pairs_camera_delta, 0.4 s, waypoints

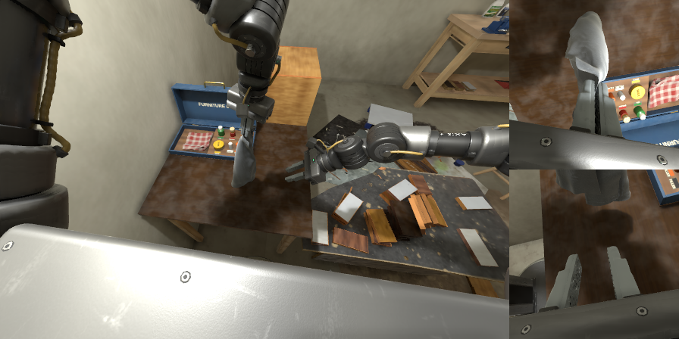R 125 17 610, -71 31 63, 14 -82 55, 31. L -26 -114 507, -16 55 82, -88 -46 14, 2. Head 8 56. Camera 719, 0 -56 -83

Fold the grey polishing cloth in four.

R: position x=-18 y=-9 z=+8 rotation rx=+1.8 ry=-10.4 rz=+6.9 grip=+3 | L: position x=+0 y=+1 z=-1 rotation rx=+0.0 ry=+10.7 rz=+12.7 grip=+3
